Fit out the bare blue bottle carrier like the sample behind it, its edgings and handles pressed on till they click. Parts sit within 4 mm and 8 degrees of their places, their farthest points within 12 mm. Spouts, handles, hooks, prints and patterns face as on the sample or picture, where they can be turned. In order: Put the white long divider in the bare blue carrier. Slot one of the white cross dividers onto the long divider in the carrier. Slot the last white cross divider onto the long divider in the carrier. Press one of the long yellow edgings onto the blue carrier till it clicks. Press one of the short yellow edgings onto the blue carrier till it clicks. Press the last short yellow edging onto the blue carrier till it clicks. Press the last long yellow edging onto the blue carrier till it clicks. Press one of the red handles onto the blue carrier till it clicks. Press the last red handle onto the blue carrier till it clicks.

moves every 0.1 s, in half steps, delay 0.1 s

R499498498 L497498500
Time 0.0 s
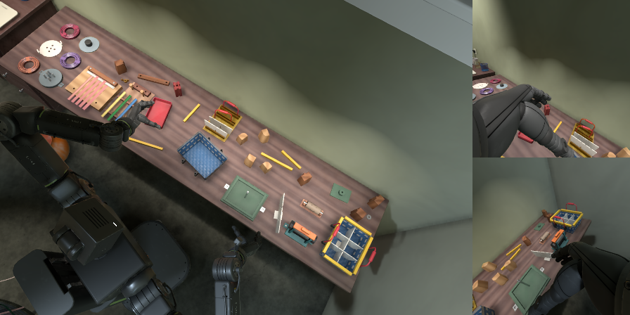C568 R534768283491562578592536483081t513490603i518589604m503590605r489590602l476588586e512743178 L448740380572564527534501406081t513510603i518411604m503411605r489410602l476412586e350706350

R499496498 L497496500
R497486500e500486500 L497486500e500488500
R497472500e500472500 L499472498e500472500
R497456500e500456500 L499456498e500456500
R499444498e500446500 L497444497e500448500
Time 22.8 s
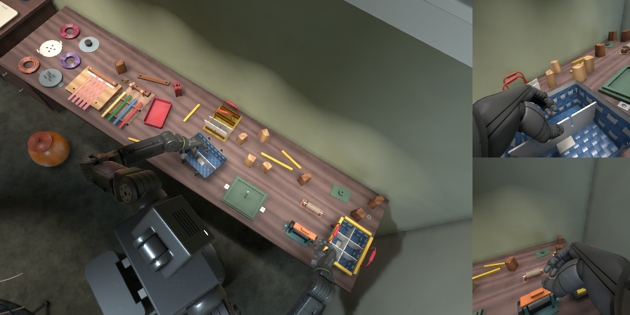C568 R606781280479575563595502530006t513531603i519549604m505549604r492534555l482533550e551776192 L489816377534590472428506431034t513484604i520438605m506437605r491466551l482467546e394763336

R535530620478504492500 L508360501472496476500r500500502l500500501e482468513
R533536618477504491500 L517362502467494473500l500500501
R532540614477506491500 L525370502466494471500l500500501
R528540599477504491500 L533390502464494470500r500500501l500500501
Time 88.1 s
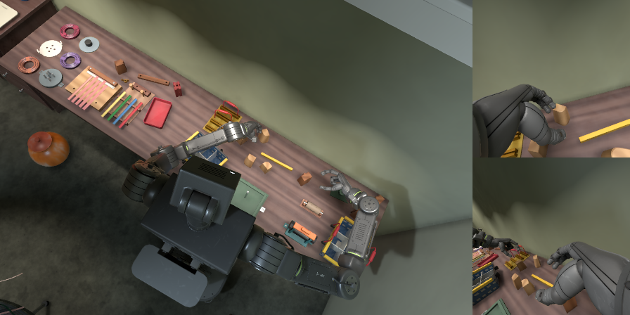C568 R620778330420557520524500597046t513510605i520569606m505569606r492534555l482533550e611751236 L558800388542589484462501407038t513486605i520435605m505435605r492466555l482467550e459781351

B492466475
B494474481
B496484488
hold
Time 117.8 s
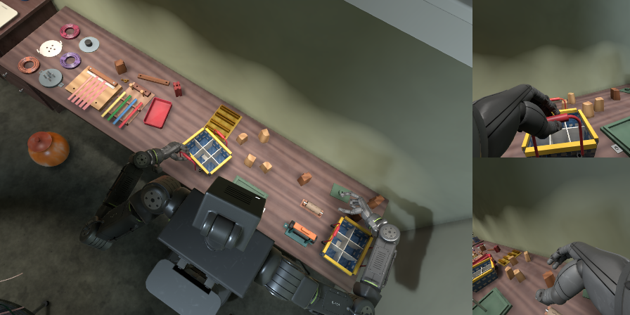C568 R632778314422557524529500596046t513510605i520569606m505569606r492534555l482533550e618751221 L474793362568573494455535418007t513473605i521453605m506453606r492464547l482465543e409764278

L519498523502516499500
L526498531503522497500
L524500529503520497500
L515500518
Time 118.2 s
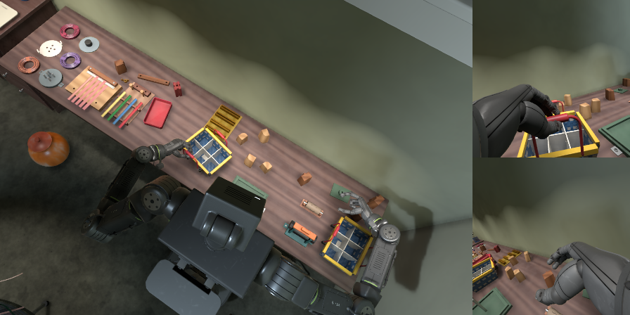C568 R632778314422557524529500596046t513510605i520569606m505569606r492534555l482533550e618751221 L478793367568573488447536423007t513473605i521453605m506453606r492464547l482465543e408767287

L506498508502506499500
L500498500m499508496
hold
hold
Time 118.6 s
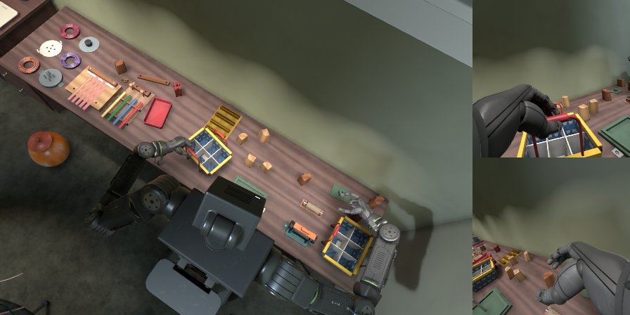C568 R632778314422557524529500596046t513510605i520569606m505569606r492534555l482533550e618751221 L479793368568572486445537425007t513473605i521453605m505453606r492464547l482465543e408768289

hold
L496518495
L496536493500498500500
L498548494
L502544499
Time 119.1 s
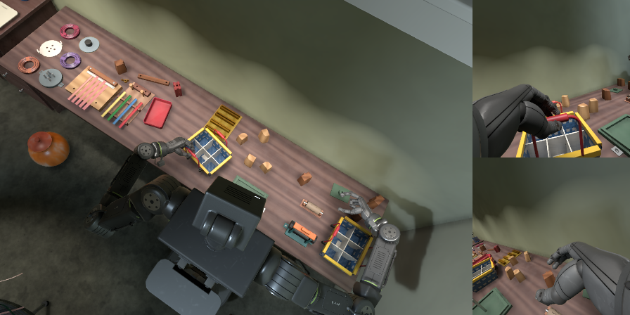C568 R632778314422557524529500596046t513510605i520569606m505569606r492534555l482533550e618751221 L479797367568572487446537425007t513473605i521453605m505453606r492464547l482465543e410769288

L501528502
hold
hold
hold
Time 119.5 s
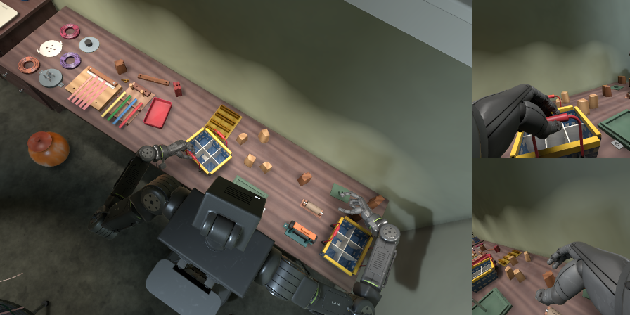C568 R632778314422557524529500596046t513510605i520569606m505569606r492534555l482533550e618751221 L479801367568572487446537424007t513473605i521453605m505453606r492464547l482465543e411771288

L499500498
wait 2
L498502501
L498508501
L498514501
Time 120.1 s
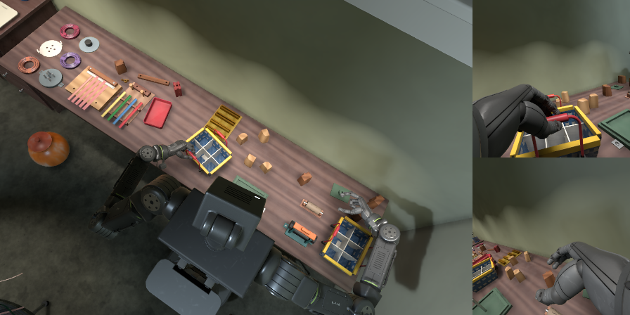C568 R632778314422557524529500596046t513510605i520569606m505569606r492534555l482533550e618751221 L479802367568572487446537424007t513473605i521453605m505453606r492464547l482465543e411771288

L497514500
L499510498501500502500
L499504498
hold
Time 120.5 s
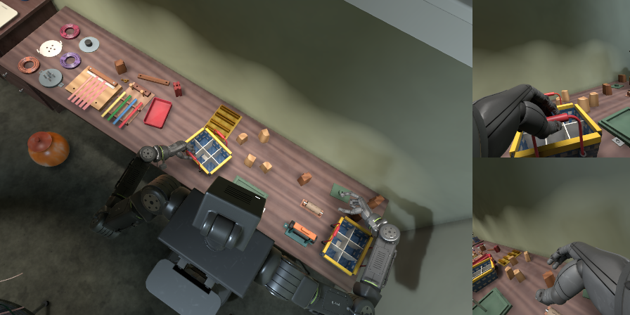C568 R632778314422557524529500596046t513510605i520569606m505569606r492534555l482533550e618751221 L479804367567573487446537425007t513473605i521453605m505453606r492464547l482465543e412772288

hold
L500508500498500501500t502476490i497513494m500509496
L501518502t504467483i495517491m499514493
L500526503498500501500t504466482i495518491m499515492
L500530503498500501500t504465481m498516491
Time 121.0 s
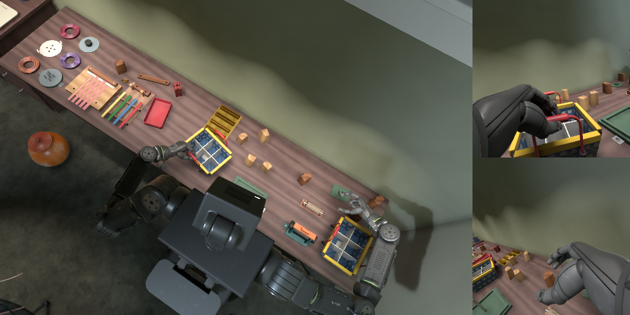C568 R632778314422557524529500596046t513510605i520569606m505569606r492534555l482533550e618751221 L480806368567573487446536424006t513472604i523454605m505453606r492464547l482465543e413772289

L500530503i493518491m499515492
L501528502
L500524500500500503500t503467483i495521490m497516492
hold
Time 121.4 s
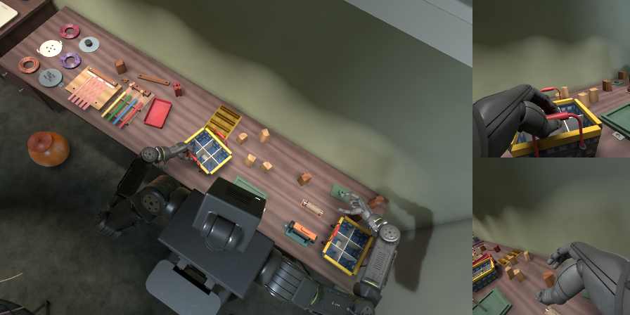C568 R632778314422557524529499596046t513510605i520569606m505569606r492534555l482533550e618751221 L480809368567573486446536424005t515470604i523452606m508454606r492464547l482465543e414774289

L500510500i493520491m496517490
L500502503
L500502503
L500502503
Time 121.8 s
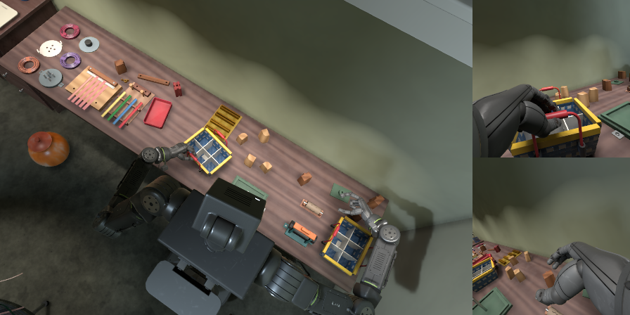C568 R632778314422557524529499596046t513510605i520569606m505569606r492534555l482533550e618751221 L480809368566573486445535424004t515469604i522451606m505455605r492464547l482465543e413773289

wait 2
L498504501t502475488i495516494m500512493
L497502500t500491497i498505498m500504498
Lt500501500i500499500m500499500
L499500498t500501500i499499500
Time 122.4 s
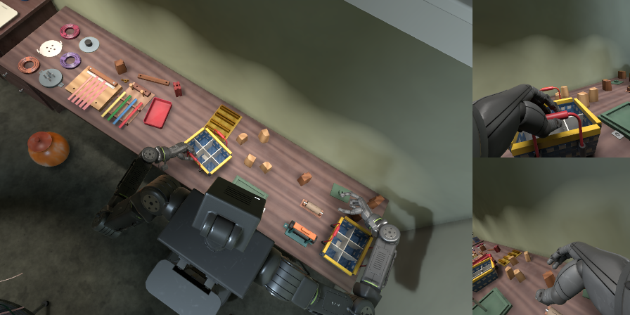C568 R632778314422557524529500596046t513510605i520569606m505569606r492534555l482533550e618751221 L479809368566574486445535424006t515471604i523450606m505453606r492464547l482465543e413773289

Lt500501500i500498500m500499500
L500492500t499501500i500498500m500498500
L500470500t499505499i500493499m500493499r500501501l500501501
L497442503500500497500t498512500i499490499m500487499r500502503l500500502
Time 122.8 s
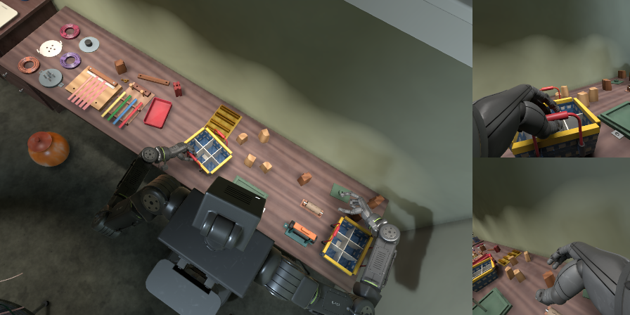C568 R632778314422557524529500596046t513510605i520569606m505569606r492534555l482533550e618751221 L480808368566574486445535424012t515473604i523447606m504450606r492464547l482465543e413772289

L487414516495504491500t498516500i498487499m500483498r500502505l500501503e468474524
L474400532489508483500t499518501i500485500m501478498
L459404557484512477500t499517501i498484500m501480499l501502504
L448416578481512474500t500510500i499489500m501489500r500500502
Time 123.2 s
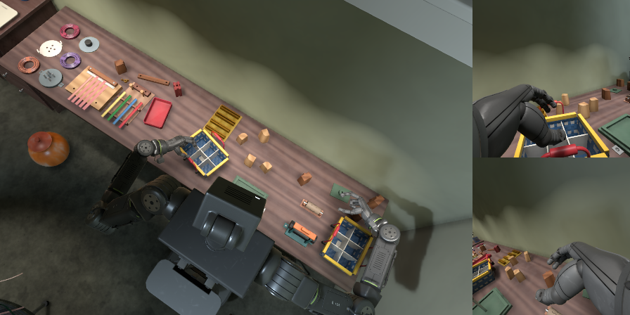C568 R632778314422557524529500596046t513510605i520569606m505569606r492534555l482533550e618751221 L477792372570568480445535424052t513492605i522430606m505427604r492466552l482466547e408769295

L438434594i498495500m500497501l501501503
L433448600498502494500r500500502
L438464594508494509500r500500502
L444474580517490520500m500501500l500500501e482468554
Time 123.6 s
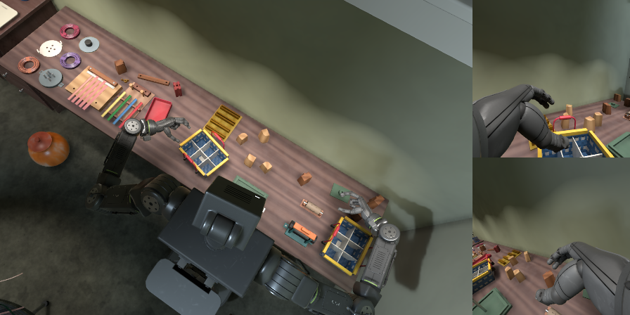C568 R632778314422557524529500596046t513510605i520569606m505569606r492534555l482533550e618751221 L466783388574563475445535424060t513497604i520425606m505424605r492466554l482467549e406766311

L458486559516488523500
L469492541515490521500r500500501
L484496521
L492498509505496506500
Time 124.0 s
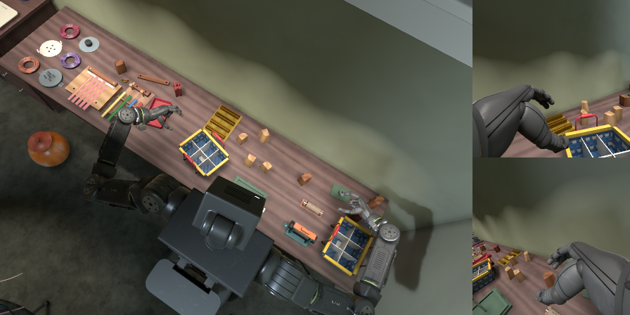C568 R632778314422557524529500596046t513510605i520569606m505569606r492534555l482533550e618751221 L460781397567573485445535424060t513497604i520425606m505424605r492466555l482467550e404762315

hold
hold
hold
hold
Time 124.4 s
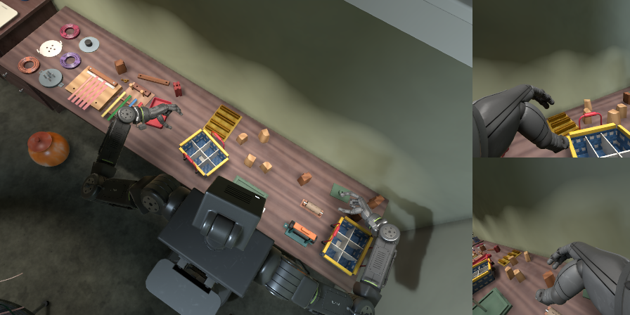C568 R632778314422557524529500596046t513510605i520569606m505569606r492534555l482533550e618751221 L460781398566573486445535424060t513497604i520425606m505424605r492466555l482467550e404762315

hold
L500500497
hold
hold
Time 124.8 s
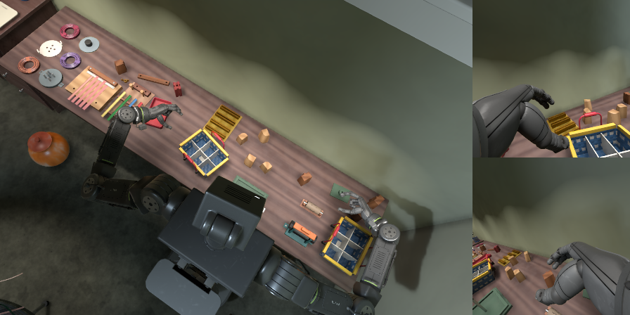C568 R632778314422557524529500596046t513510605i520569606m505569606r492534555l482533550e618751221 L460781398566573486445535424060t513497604i520425606m505424605r492466555l482467550e404762315

L500500497
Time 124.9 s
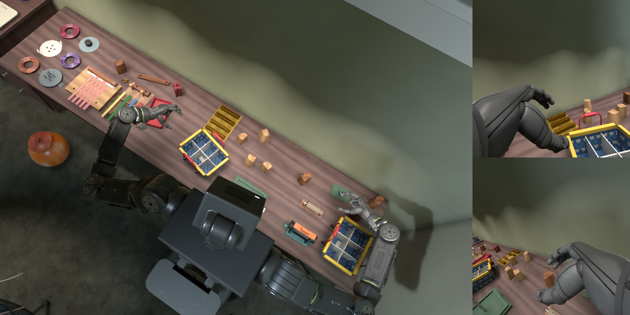C568 R632778314422557524529500596046t513510605i520569606m505569606r492534555l482533550e618751221 L460781398566573486445535424060t513497604i520425606m505424605r492466555l482467550e404762315

hold
hold
hold
hold
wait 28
done
